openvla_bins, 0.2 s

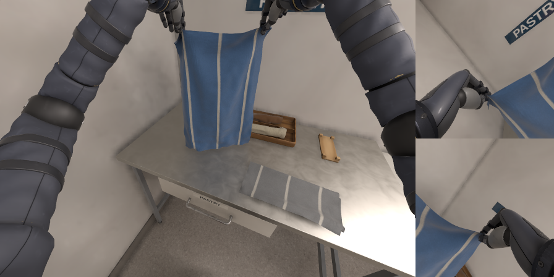R 171 -342 496, -13 23 96, -17 -96 21, 0, tips 14 38 125, 17 51 126, 6 45 62, -10 43 56, -22 41 51. L -82 -327 480, 6 22 97, -7 97 -22, 0, tips 13 -47 122, 22 -51 126, 3 -48 125, -13 -47 121, -27 -49 109. Base. Head 11 40. Camera 1450, 0 -77 -64

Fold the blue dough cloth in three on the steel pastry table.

126 130 125 131 136 135 0 128 128 128 128 128 128 128 128 128 128 128 128 128 128 128 127 123 134 131 136 134 0 128 128 128 128 128 128 128 128 128 128 128 128 128 128 128 128 128 128 128 128
